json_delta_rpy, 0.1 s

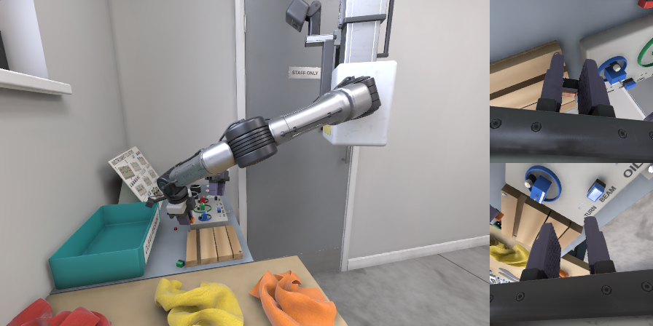R 527 146 968, -1 34 -94, -43 -85 -30, 29. L 591 300 920, -1 -35 -94, 8 -93 35, 19. Base. Camera 219 973 1292, 21 -95 -22, -98 -22 -1

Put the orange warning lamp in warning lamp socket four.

{"right": {"position": {"x": 2.9, "y": 9.5, "z": 7.2}, "rotation": {"roll": 3.2, "pitch": 4.4, "yaw": -8.1}}, "left": {"position": {"x": -5.5, "y": -3.2, "z": 3.8}, "rotation": {"roll": -2.5, "pitch": 4.5, "yaw": 8.8}, "grip": 0.00}}
